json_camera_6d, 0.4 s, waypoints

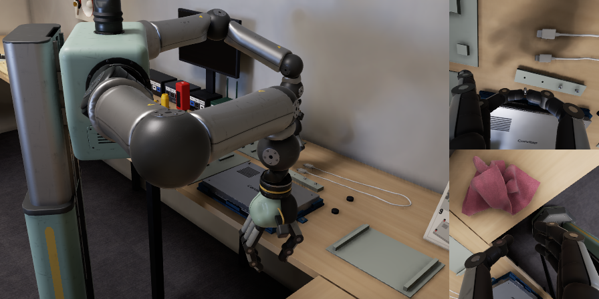R 90 212 929, -3 91 42, -99 5 -16, 36, tips 0 -28 145, 23 26 146, 0 26 147, -23 26 147. L 211 17 1590, -1 91 42, 77 28 -58, 3, tips 0 13 129, 23 -90 139, 0 -8 131, -23 -84 142. Base. Camera 1532, 2 -91 -42
{"right": {"position": [0.090, 0.212, 0.929], "rotation": [0.168, 0.414, -0.895, -0.985, 0.047, -0.163], "gripper": 0.036, "thumb": [0.000, -0.028, 0.145], "index": [0.023, 0.026, 0.146], "middle": [0.000, 0.026, 0.147], "ring": [-0.023, 0.026, 0.147]}, "left": {"position": [0.211, 0.017, 1.590], "rotation": [0.642, -0.317, 0.698, 0.766, 0.281, -0.577], "gripper": 0.003, "thumb": [0.000, 0.013, 0.129], "index": [0.023, -0.090, 0.139], "middle": [0.000, -0.008, 0.131], "ring": [-0.023, -0.084, 0.142]}, "base": [0.000, 0.000, 0.000]}

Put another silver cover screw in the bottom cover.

{"right": {"position": [0.091, 0.212, 0.929], "rotation": [0.168, 0.414, -0.895, -0.985, 0.049, -0.163], "gripper": 0.035, "thumb": [0.000, -0.028, 0.145], "index": [0.023, 0.026, 0.146], "middle": [0.000, 0.025, 0.147], "ring": [-0.023, 0.026, 0.147]}, "left": {"position": [0.210, 0.007, 1.584], "rotation": [0.643, -0.314, 0.699, 0.766, 0.284, -0.577], "gripper": 0.000, "thumb": [0.000, 0.010, 0.128], "index": [0.023, -0.095, 0.136], "middle": [0.000, -0.003, 0.128], "ring": [-0.023, -0.089, 0.139]}, "base": [0.000, 0.000, 0.000]}
